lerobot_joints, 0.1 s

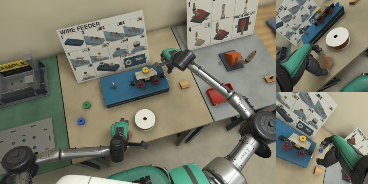R joints 78 70 -74 99 63 -60 36, 564 -342 173, 0 -1 -100, 100 -3 0, 44, tips 15 17 124, 24 76 125, 6 76 126, -10 41 66, -22 39 59. L joints 69 20 -99 120 -157 87 -88, 342 -73 44, 1 -2 -100, -98 21 -1, 63, tips 15 -8 124, 24 -86 126, 7 -86 126, -10 -40 66, -22 -39 60. Torso joints 292. Camera 111 -97 986, 41 -9 -91, -28 -96 -3
{"right_j1.pos": 77.8, "right_j2.pos": 69.6, "right_j3.pos": -74.0, "right_j4.pos": 99.3, "right_j5.pos": 63.4, "right_j6.pos": -60.4, "right_j7.pos": 36.1, "right_grip.pos": 45, "right_thumb_x.pos": 14.9, "right_thumb_y.pos": 17.1, "right_thumb_z.pos": 124.2, "right_index_x.pos": 23.8, "right_index_y.pos": 75.6, "right_index_z.pos": 125.0, "right_middle_x.pos": 6.2, "right_middle_y.pos": 75.9, "right_middle_z.pos": 125.5, "right_ring_x.pos": -9.6, "right_ring_y.pos": 40.5, "right_ring_z.pos": 66.0, "right_little_x.pos": -21.7, "right_little_y.pos": 38.9, "right_little_z.pos": 59.5, "left_j1.pos": 68.7, "left_j2.pos": 20.0, "left_j3.pos": -98.6, "left_j4.pos": 119.8, "left_j5.pos": -157.2, "left_j6.pos": 87.3, "left_j7.pos": -88.0, "left_grip.pos": 66, "left_thumb_x.pos": 15.3, "left_thumb_y.pos": -7.6, "left_thumb_z.pos": 124.4, "left_index_x.pos": 23.8, "left_index_y.pos": -85.8, "left_index_z.pos": 125.5, "left_middle_x.pos": 6.5, "left_middle_y.pos": -86.1, "left_middle_z.pos": 125.6, "left_ring_x.pos": -9.8, "left_ring_y.pos": -40.2, "left_ring_z.pos": 66.2, "left_little_x.pos": -21.5, "left_little_y.pos": -38.6, "left_little_z.pos": 60.0, "t1.pos": 291.8}

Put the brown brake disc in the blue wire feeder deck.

{"right_j1.pos": 77.8, "right_j2.pos": 69.6, "right_j3.pos": -74.0, "right_j4.pos": 99.3, "right_j5.pos": 63.4, "right_j6.pos": -60.4, "right_j7.pos": 36.1, "right_grip.pos": 46, "right_thumb_x.pos": 15.0, "right_thumb_y.pos": 17.2, "right_thumb_z.pos": 124.2, "right_index_x.pos": 23.6, "right_index_y.pos": 75.5, "right_index_z.pos": 125.0, "right_middle_x.pos": 5.4, "right_middle_y.pos": 76.7, "right_middle_z.pos": 125.5, "right_ring_x.pos": -9.7, "right_ring_y.pos": 39.8, "right_ring_z.pos": 65.5, "right_little_x.pos": -21.5, "right_little_y.pos": 38.9, "right_little_z.pos": 59.6, "left_j1.pos": 69.0, "left_j2.pos": 19.8, "left_j3.pos": -99.1, "left_j4.pos": 119.8, "left_j5.pos": -157.3, "left_j6.pos": 87.2, "left_j7.pos": -87.5, "left_grip.pos": 66, "left_thumb_x.pos": 15.3, "left_thumb_y.pos": -7.4, "left_thumb_z.pos": 124.4, "left_index_x.pos": 23.7, "left_index_y.pos": -86.0, "left_index_z.pos": 125.5, "left_middle_x.pos": 6.5, "left_middle_y.pos": -86.3, "left_middle_z.pos": 125.6, "left_ring_x.pos": -9.9, "left_ring_y.pos": -40.2, "left_ring_z.pos": 65.9, "left_little_x.pos": -21.1, "left_little_y.pos": -39.1, "left_little_z.pos": 59.6, "t1.pos": 291.7}
